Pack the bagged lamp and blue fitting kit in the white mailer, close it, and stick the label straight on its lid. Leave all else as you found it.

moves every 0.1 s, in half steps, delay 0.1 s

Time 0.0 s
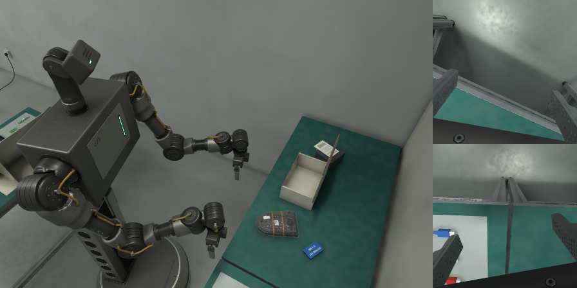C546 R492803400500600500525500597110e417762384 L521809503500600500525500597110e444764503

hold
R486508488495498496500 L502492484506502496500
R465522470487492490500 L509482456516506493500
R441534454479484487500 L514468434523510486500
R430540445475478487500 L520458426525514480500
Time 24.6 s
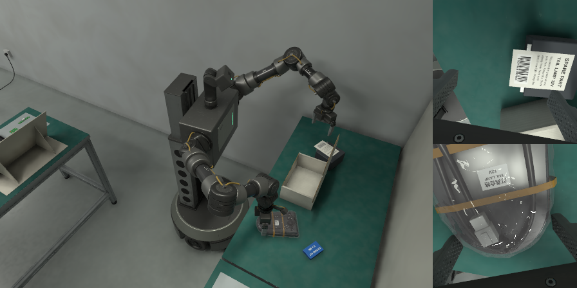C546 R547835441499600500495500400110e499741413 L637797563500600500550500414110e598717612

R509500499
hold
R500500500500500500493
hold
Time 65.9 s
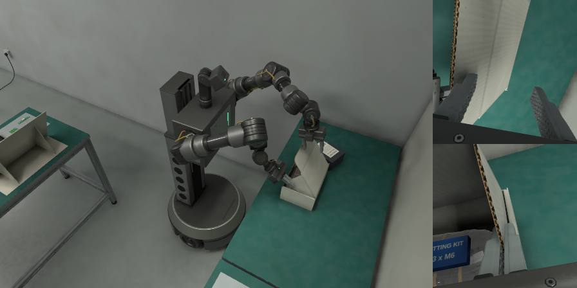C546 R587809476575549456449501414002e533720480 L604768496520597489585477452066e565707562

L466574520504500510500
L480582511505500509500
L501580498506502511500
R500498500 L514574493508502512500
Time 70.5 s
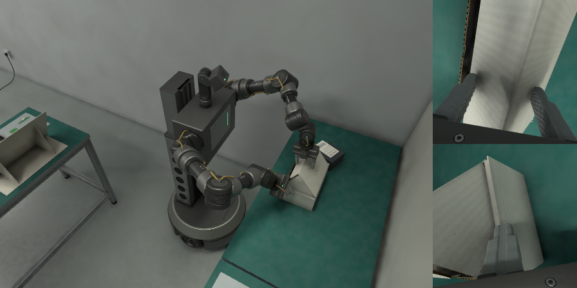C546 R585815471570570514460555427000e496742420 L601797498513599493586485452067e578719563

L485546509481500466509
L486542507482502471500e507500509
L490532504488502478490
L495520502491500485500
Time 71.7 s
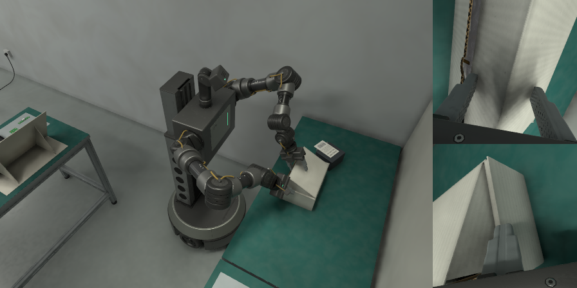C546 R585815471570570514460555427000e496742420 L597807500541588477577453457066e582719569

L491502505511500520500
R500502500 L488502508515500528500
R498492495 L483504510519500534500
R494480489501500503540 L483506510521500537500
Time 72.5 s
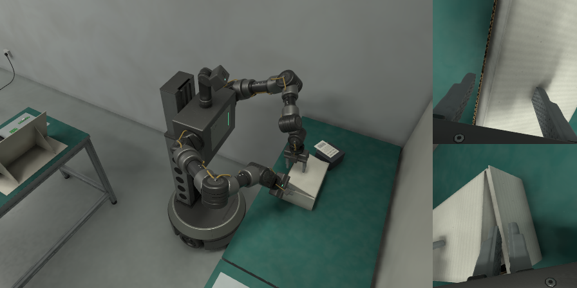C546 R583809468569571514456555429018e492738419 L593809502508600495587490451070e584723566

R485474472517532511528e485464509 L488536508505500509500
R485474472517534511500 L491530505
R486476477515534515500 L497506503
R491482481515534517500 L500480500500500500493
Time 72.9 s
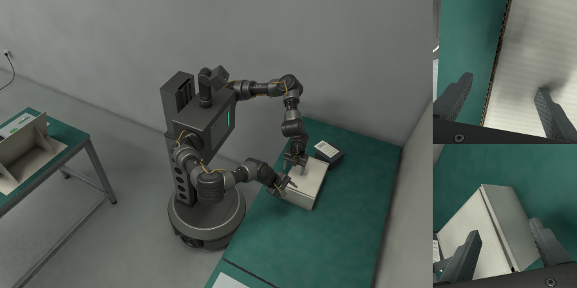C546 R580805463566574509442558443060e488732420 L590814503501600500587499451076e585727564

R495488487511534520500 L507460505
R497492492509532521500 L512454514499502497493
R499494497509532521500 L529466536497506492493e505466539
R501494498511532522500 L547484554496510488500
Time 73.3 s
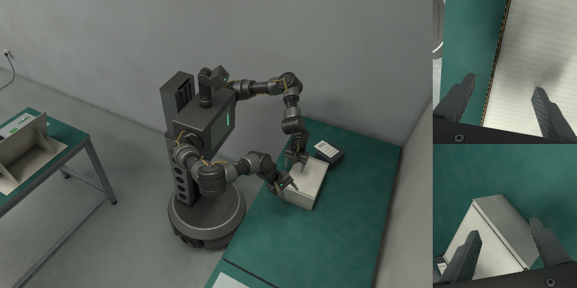C546 R579801459557582500423554466060e491726425 L591809504501600499587499451069e584724566

R501494498510532524500 L563500574493514484493
R500494500510532524500 L572508582492516482500
R500496500508532523500 L577510590491518479494
R500494500509532521500 L576510588491518479500e532492600
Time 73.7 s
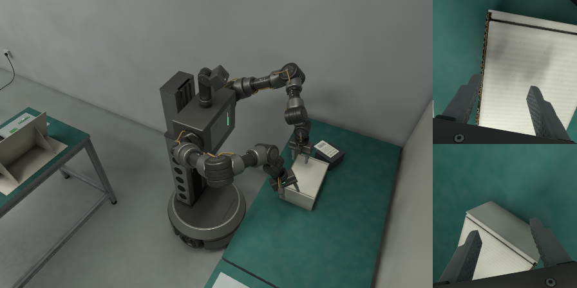C546 R578800459545589496411544485060e498721431 L600807515509599496583490445057e590720580

R498494499511532522500 L576508588493516480500
R498494499511532522500 L576508588493516480500
R498494499510532524500e533488535 L576508588493516480500
R500494500508532523500 L576510588491516479500
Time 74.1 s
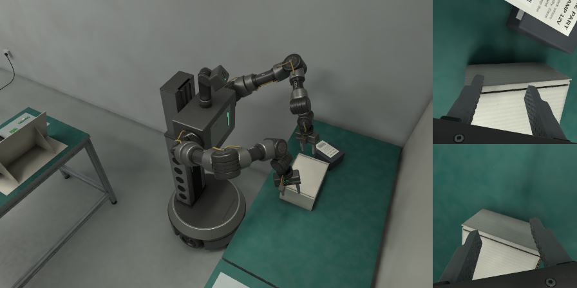C546 R578799459530595494405531509060e504719437 L616809533522597489573476436051e596719600

R500494500508532523500 L571508584491516479500e523534611
R498494499511530522500 L564508576493516480500e519542605
R497494501511530522500 L550506557495512485500e514540582
R497494501509528519500e529496536 L534504538498506490500e510536558
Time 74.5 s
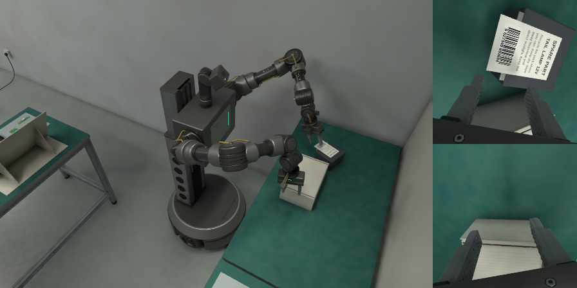C546 R578798459514599495406515531060e511718444 L630811549534592480561462431051e601725622

R499496502505522515500 L514500519e507524529
R500496500503514508500e513490525 L504500506e502510510
hold
R499498497502502501500
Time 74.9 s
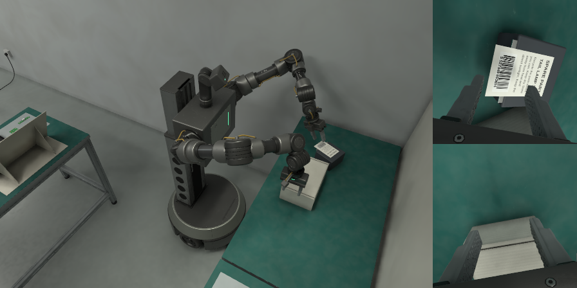C546 R578797459501600500412501548060e516717450 L636812557538590477556458429051e602730630

hold
hold
L500500500500502500500
hold
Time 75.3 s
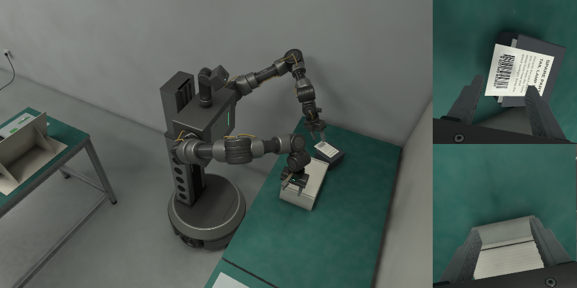C546 R578796459501600501413500549060e516717450 L636812556538590477556458429051e602730630

hold
hold
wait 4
L505510498
L510522496500498500500
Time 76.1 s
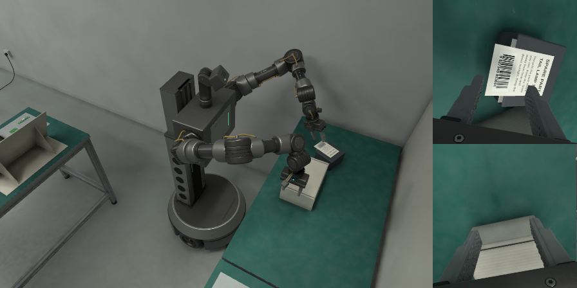C546 R578796459501600500413500549060e516717450 L636812556538590477555458428051e602730630

L516538493
L519544491
L515540491
L511526494
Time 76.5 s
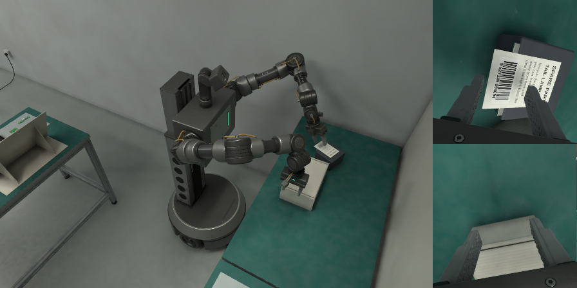C546 R578796459501600500413500549060e516717450 L639818555538590477556458429051e604734627

L506504496
L503488497
L505476493
L506472492
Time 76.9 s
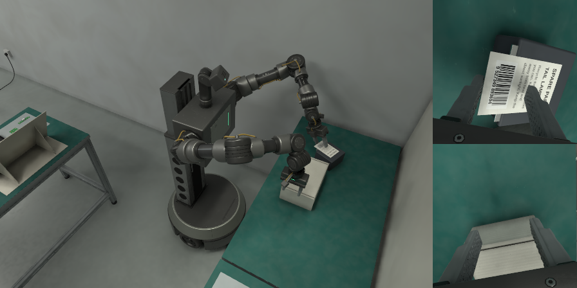C546 R578796459501600500413500549060e516717450 L641820554538590477556458429051e605736626

L510474487
L510482487
hold
L502496496
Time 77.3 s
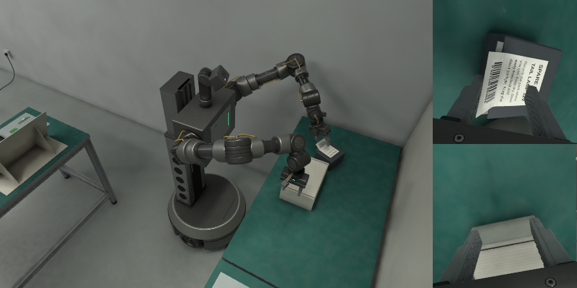C546 R578797459501600500413500549060e516717450 L643815552538590477556458429051e604734624

hold
L500500500500500500493
hold
L500500500
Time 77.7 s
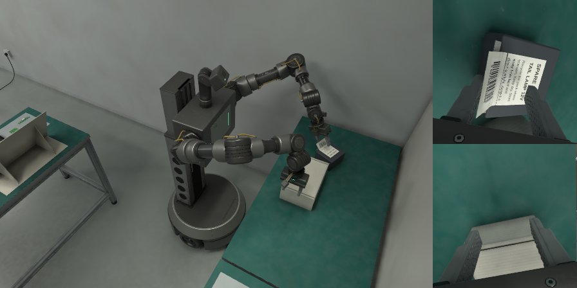C546 R578796459501600500413500549060e516717450 L643815551538590477556458429051e604734624

L501500498498500499493
hold
L501504498500500500493
L500500500
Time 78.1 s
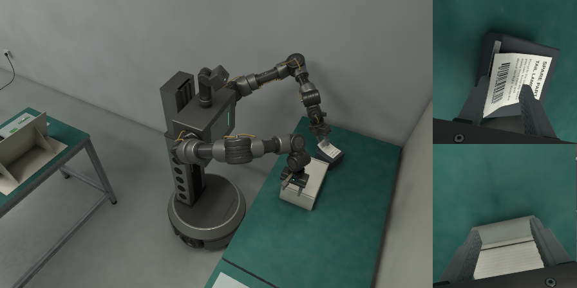C546 R578797459501600500413500549060e516717450 L643815551538589477556457429031e604734624

L499498502500500500493
L499498502
L500500500500500500493
hold
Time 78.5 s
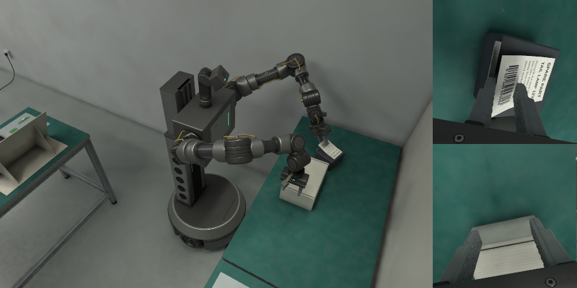C546 R578796459501600500413500549060e516717450 L643815551538589477556457429017e604734624

hold
L497500501
L495502507
L495504507500500500493
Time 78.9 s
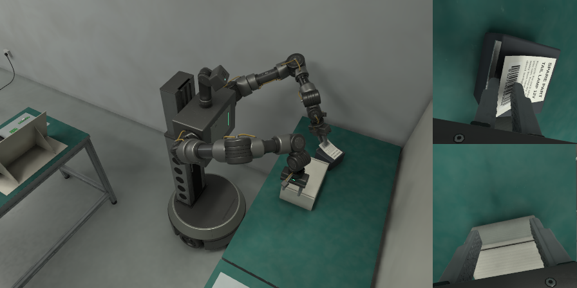C546 R578796459501600500413500549060e516717450 L642815551538589477556458429016e604734624

hold
L499502502500500500497
Le496492498
L497498501500500500497
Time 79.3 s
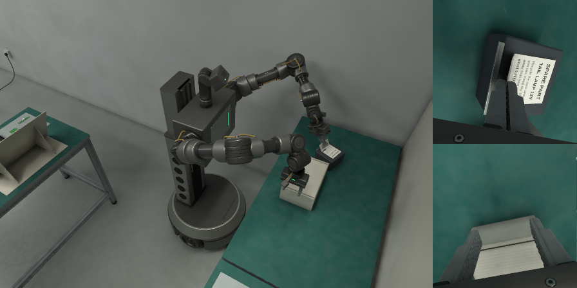C546 R578797459501600500413500549060e516717450 L642816552538589477556457429001e604734625

hold
hold
hold
hold
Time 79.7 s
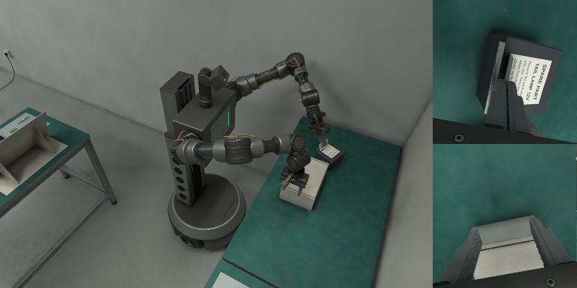C546 R578796459501600500413500549060e516717450 L642816552538589476556457429000e604733625

hold
L502492496
L504480495
L508464490
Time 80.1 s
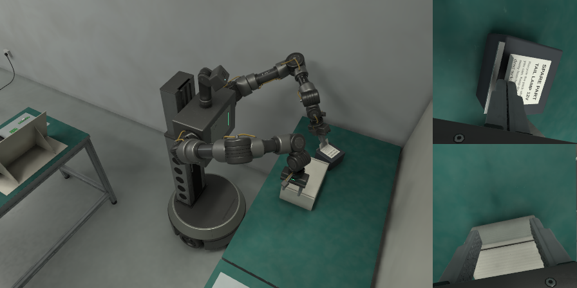C546 R578796459501600500413500549060e516717450 L642815552538589477556457429000e604733625

L509454489
L511442485
L511436485
L508430490
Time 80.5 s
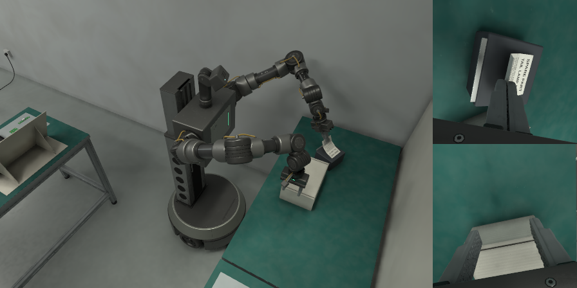C546 R578796459501600500413500549060e516717450 L644807550538589477556457429000e602729623

L504430495
L501440498
L498460499
L500482500
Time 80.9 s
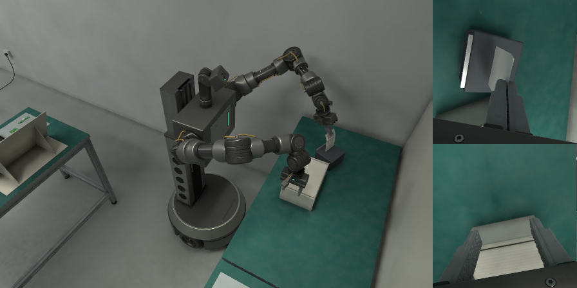C546 R578796459501600500413500549060e516717450 L645793549538589476556457429000e599723622

hold
hold
hold
L489496489499496497500e496488490
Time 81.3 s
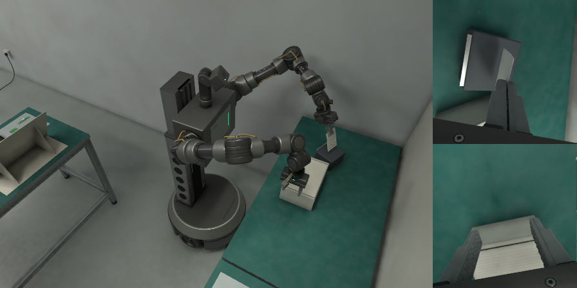C546 R578797459501600500413500549060e516717450 L645792549538589477556458429000e599722622

L478490474498494495500
L460480449495488491500
L445474430493484491500
L432478413490480487500
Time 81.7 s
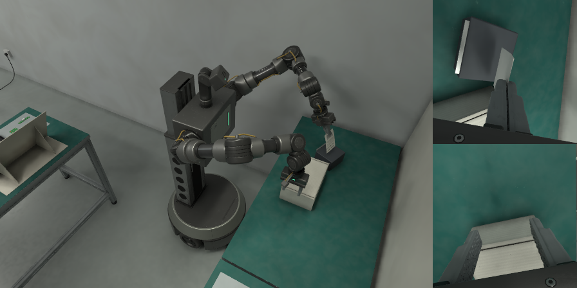C546 R578796459501600500413500549060e516716450 L640789542543587477558454433000e597719618

L428486407488480486500e473472404
L427496405488480486500e466476393
R502500501500500500493 L427502405488480486500e461482384
R511504505503500499500 L425504404486480486500e446478378
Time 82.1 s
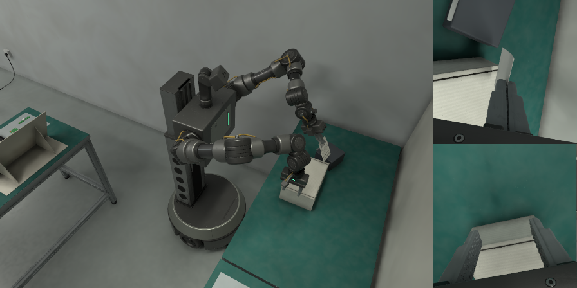C546 R578797459501600500413500549060e516717450 L628787526552582477562445444000e592714600

R525508513507500494500 L425506404486480486500e429476373
R548516524516500487493 L429506410486482486500e421484377
R571522534524500484500 L433508416488484486500e414488384
R582526536527500481493 L450520438491488490500e432500409
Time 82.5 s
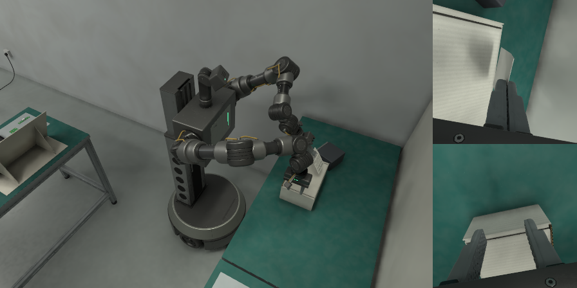C546 R583798461504600505413501549048e517719450 L613788508563574478562434458000e580710576

R582526538525500480500 L468536463494492493500e458516433
R565520531520500482493 L479554489
R546512525515500489500 L481564503498498499500
R529506523509500495493 L480562511
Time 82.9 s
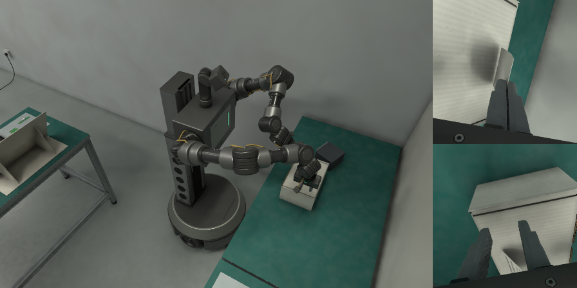C546 R598803468516596522413503549034e523729448 L605794499568570479561429465000e570712562

R524506531503500497500 L475556513
R534508555501500498493 L478550512
R544514577 L482544512
R555518592500500500493 L488536508
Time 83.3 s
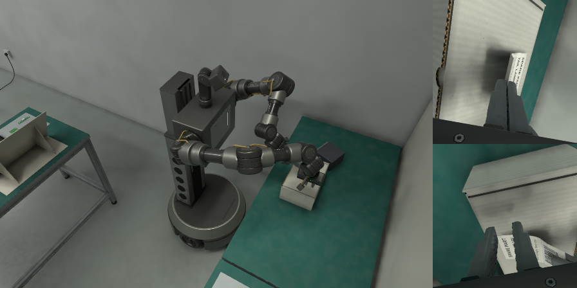C546 R605805476518595526413503549020e527732452 L600807501569570479561429465000e572718557

R556520590 L496526505
R543526574498500499495 L497516503
R528534553
R515536528501500498497
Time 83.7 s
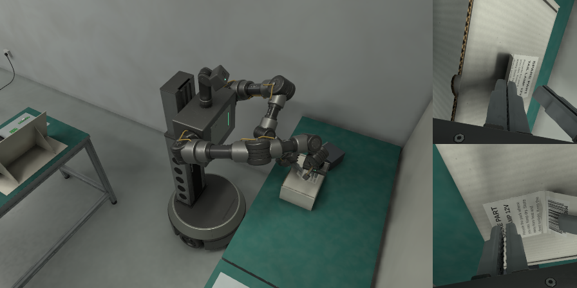C546 R614809493518595525413503549005e537736467 L599811502569569479561429466000e572721554

R506534511
R501520503
hold
hold
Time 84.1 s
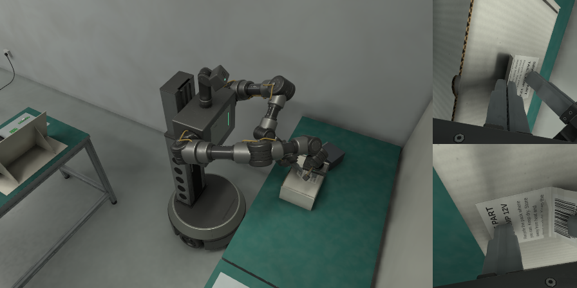C546 R616814495519595526413504549000e539741468 L599812502569569479561429466000e572722554

L498500499502500501510
hold
hold
L498498499500502500500
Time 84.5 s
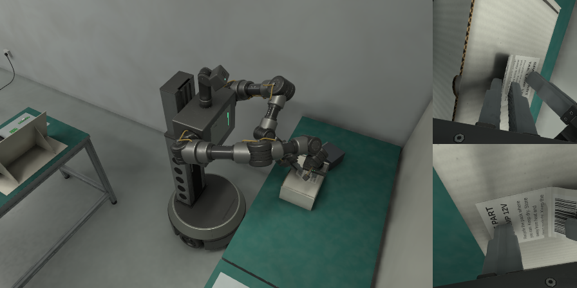C546 R616814495519595525413504549000e539741468 L599812502569570480562429465010e572722554

hold
hold
L499496502
L491492507e487488499
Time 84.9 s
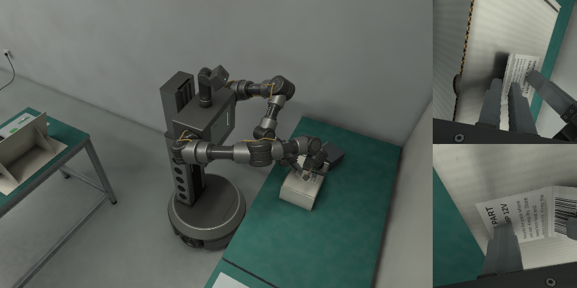C546 R616814495519595525413504549000e539741468 L599812502569570479561429465010e572722554

L482486512
L476478522
R499504502 L479472535498502504500
R498494504 L496470552495506507500
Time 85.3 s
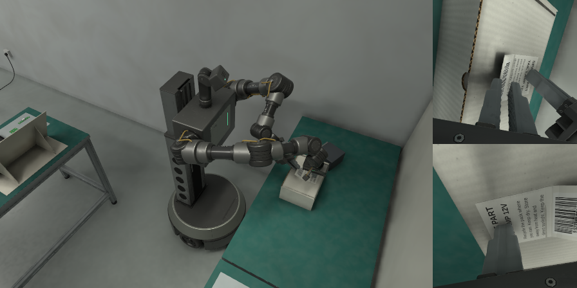C546 R616814495519595526413504549000e539741468 L595808505569570479561429465010e570718555

R496484505 L517470570494510510540
R485480509 L532466585492512514540
R472486515e483476478 L539464594494512515540e570470655
R464496520 L548466593498508516540e565482663
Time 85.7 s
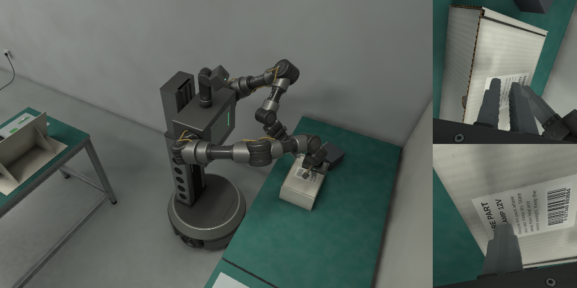C546 R614812496519595525413504549000e539739468 L599802519561573471564432464020e579711572

R466506519 L558470591502506516540e553496658
R478518512 L565472588506502518529
R489526506 L571476586508500516500
R497520503 L568478582508500516500
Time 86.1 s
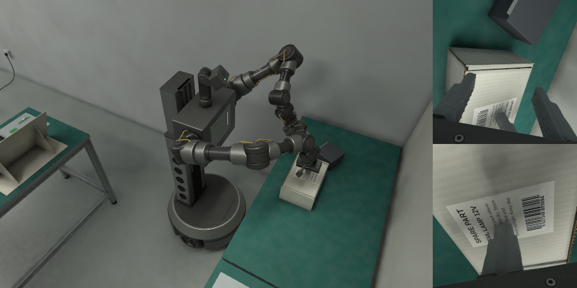C546 R609813499519595525413504549000e536737462 L608796535553579470569439461070e590709604

R498506499 L562478575509500515500
R497494501 L547484558508500512500
R495482502 L532490537e497504540
R484478508 L515494517
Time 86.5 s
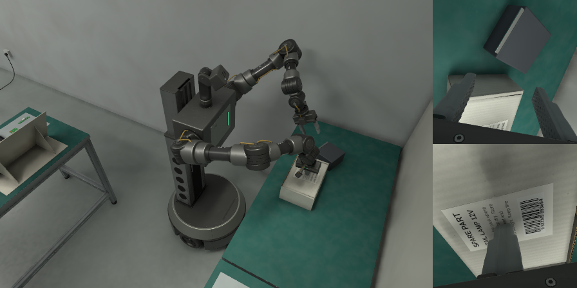C546 R608814500519595525413504549000e536738462 L621792551544586475575449457070e593713625

R470484516
R461496521
R464508520
R475520513
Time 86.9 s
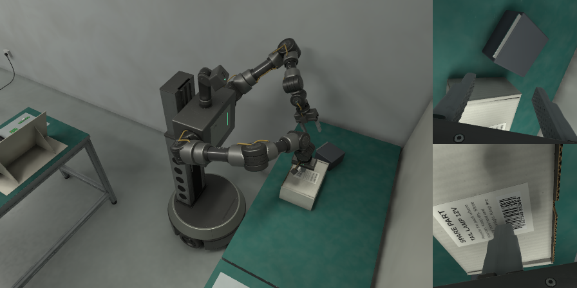C546 R602812503519595525413504549000e533736459 L622792552544586475575449457070e593713627

R489526506
R497520503
R499506502
R499492502
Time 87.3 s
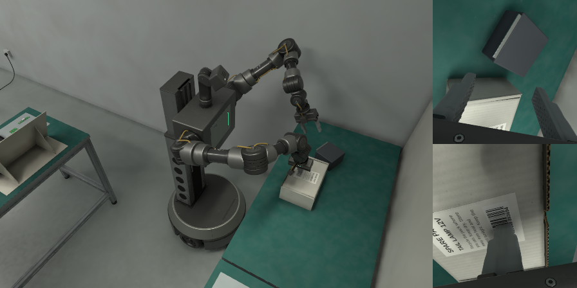C546 R600815504519595526413504549000e533738457 L622792552544586475575449457070e593713627

R498478499499500502500
R497452497
R492438488497500501540
R480442470495500502540
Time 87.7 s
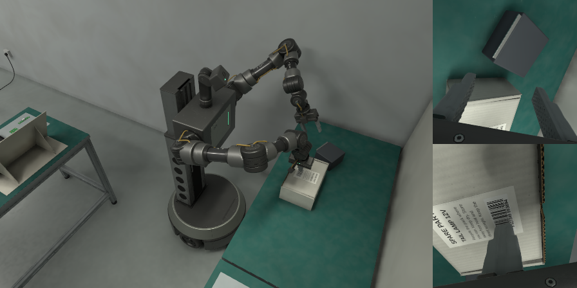C546 R600811504518595525413504549000e532735457 L623792552544586475575449457070e593713627

R468454448491500505540
R453468424490500509540e462458476
R442474409486500512528
R438478403485500511500
